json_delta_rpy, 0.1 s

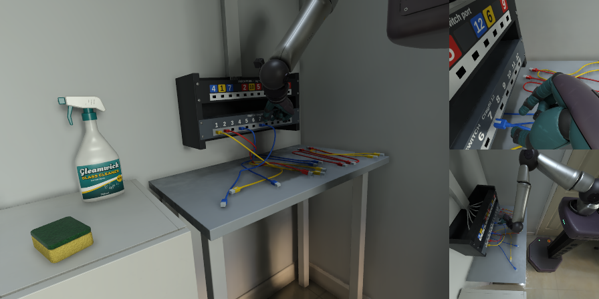R 579 -16 955, 72 -5 -69, -7 -100 0, 8, tips 15 30 124, 15 64 126, 7 43 74, -10 40 66, -21 39 59. Base. Camera -43 588 1031, 82 -53 -20, -56 -83 -8

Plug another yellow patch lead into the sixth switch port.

{"arm": {"position": {"x": -6.0, "y": -2.9, "z": 0.8}, "rotation": {"roll": -0.1, "pitch": -1.2, "yaw": 5.8}}}
